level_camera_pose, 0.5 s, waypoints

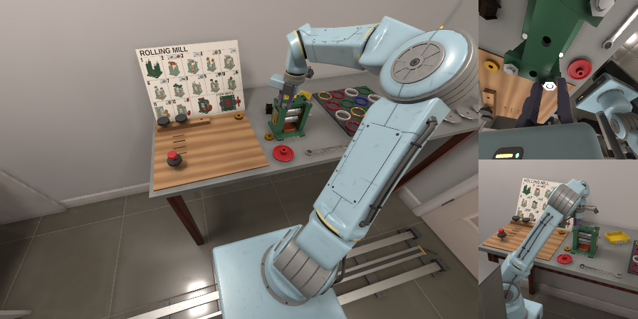R 178 393 577, 0 100 -1, 82 0 -57, 25. Base. Camera 556, 0 78 63, 100 0 0
R544598394500600499582500443025 B500500500

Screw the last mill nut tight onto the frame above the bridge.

R544598395500600499594500466000
